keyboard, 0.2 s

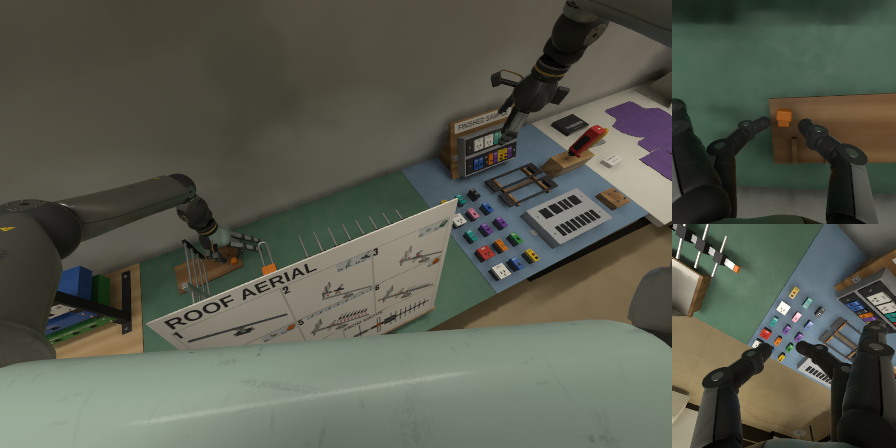R 438 433 537, 0 100 0, 45 0 89, 27, tips 0 -23 145, 23 93 137, 0 21 146, -23 102 129. L -363 797 352, 13 98 -17, -93 6 -35, 32, tips 0 26 145, 23 -102 129, 0 -24 147, -23 -101 131. Base. Camera 848, 0 85 52, 100 0 0

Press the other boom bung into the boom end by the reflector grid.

L> d2 f13 s2 q1 x5 index 0 -1 0
